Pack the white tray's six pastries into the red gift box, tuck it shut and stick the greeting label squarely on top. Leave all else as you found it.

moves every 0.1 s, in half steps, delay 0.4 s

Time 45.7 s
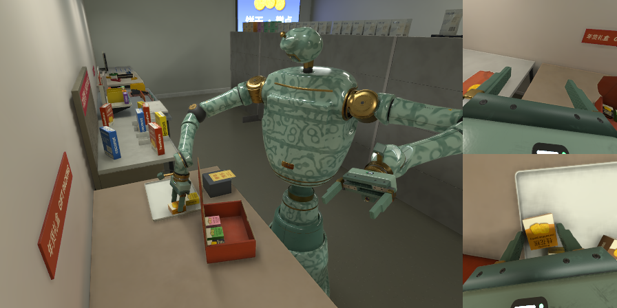C524 R440680511481597489448500585066e459595582 L567597390426523436439520577110e675567445

hold
R500500502500500500497
hold
R500498500500500500497
hold
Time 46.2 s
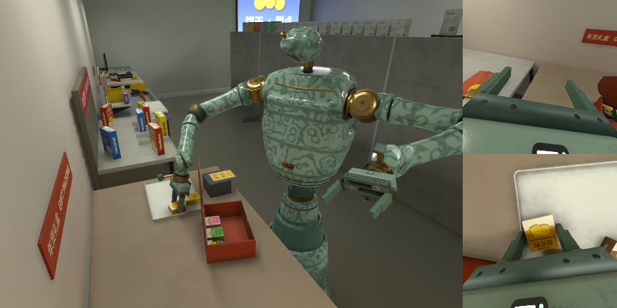C524 R440680511481597488448500585062e459596582 L567597390426523436439520577110e675567445

R502498500500500500497
hold
hold
hold
hold
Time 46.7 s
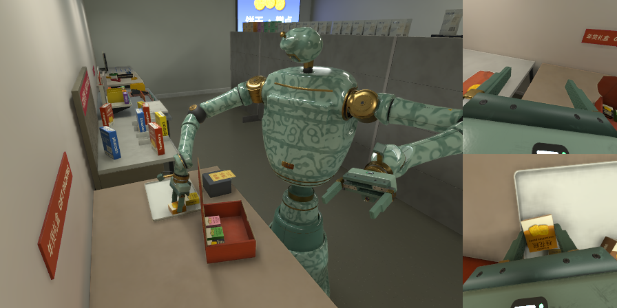C524 R440680511481597488448500585056e459596582 L567597390426523436439520577110e675567445

hold
R500486502
R499472506
R501448516
R503432534
R511430559
R521440580
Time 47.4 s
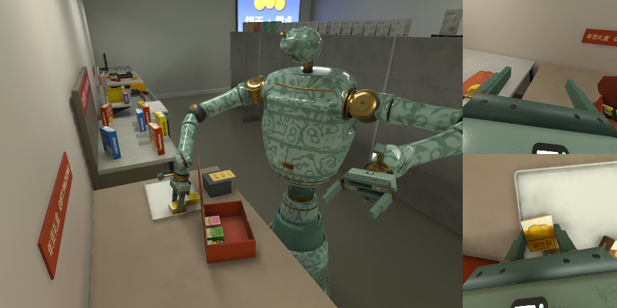C524 R440679512481597488448500585054e459595582 L567597390426523436439520577110e675567445

R542450585500506498500
R562458575500512498500
R585470551500518498500
R601480525502522498500
R609486495502526498500
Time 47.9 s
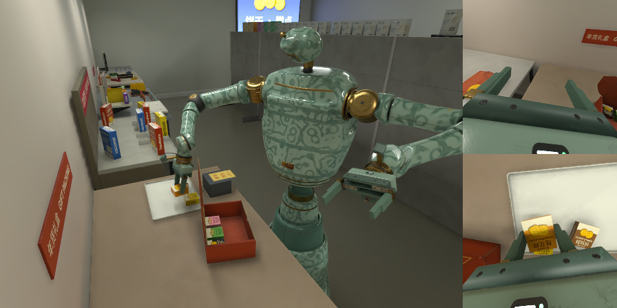C524 R443663525480597488448500585054e458587597 L567597390426522436439520577110e675567445

R605492469502526500500e486520433
R599496446502524500500
R586498430502522500500
R578500417500520498500
R567500411500516498500
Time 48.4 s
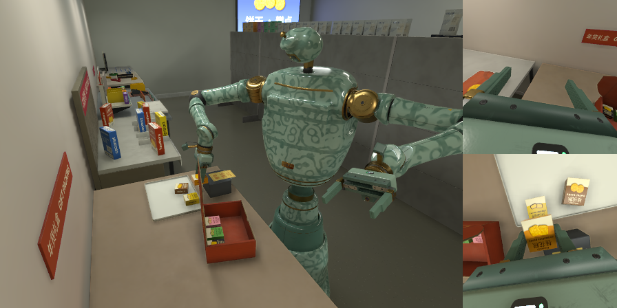C524 R466657532479597492465501594054e459584605 L567597390426522436439520577110e675567445

R554500403500510498500
R545500398500506500500
R536502393
R532502392
R527502390
